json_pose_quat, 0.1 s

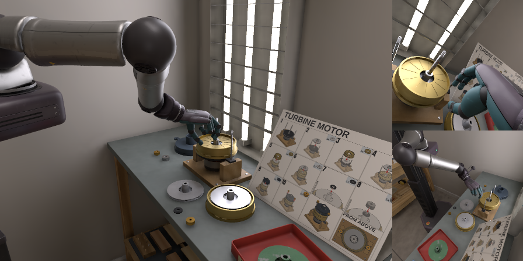R 556 -190 175, 30 -19 -94, 74 -57 35, 33, tips 15 23 125, 24 71 125, 6 71 126, -10 41 63, -21 38 58. Base. Camera -192 -754 572, 72 59 -37, 63 -78 -1
{"arm": {"position": [0.556, -0.190, 0.175], "rotation": [0.155, 0.882, 0.435, 0.092], "gripper": 0.033, "thumb": [0.015, 0.023, 0.125], "index": [0.024, 0.071, 0.125], "middle": [0.006, 0.071, 0.126], "ring": [-0.010, 0.041, 0.063], "little": [-0.021, 0.038, 0.058]}, "base": [0.000, 0.000, 0.000]}

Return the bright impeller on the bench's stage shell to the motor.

{"arm": {"position": [0.532, -0.244, 0.150], "rotation": [0.095, 0.903, 0.415, 0.059], "gripper": 0.032, "middle": [0.006, 0.071, 0.125], "ring": [-0.010, 0.041, 0.065], "little": [-0.021, 0.039, 0.059]}}
